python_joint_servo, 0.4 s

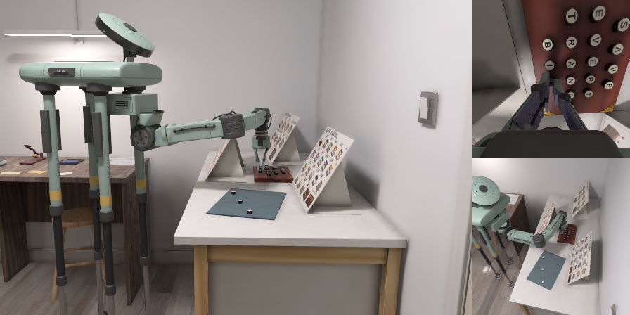R joints 4 99 -88 93 99 -92 -10, 625 366 54, 0 0 -100, 99 16 0, 7. Torso joints 609. Base. Camera 1022 -1515 462, -26 95 -19, 96 27 1
arm.servo_j([0.078, 1.726, -1.534, 1.625, 1.728, -1.600, -0.180])
arm.gripper.move(0.007)
torso.move(0.609)
base.move(0.000, 0.000, 0.000)

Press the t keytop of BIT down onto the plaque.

arm.servo_j([0.074, 1.708, -1.573, 1.625, 1.711, -1.565, -0.181])
arm.gripper.move(0.008)
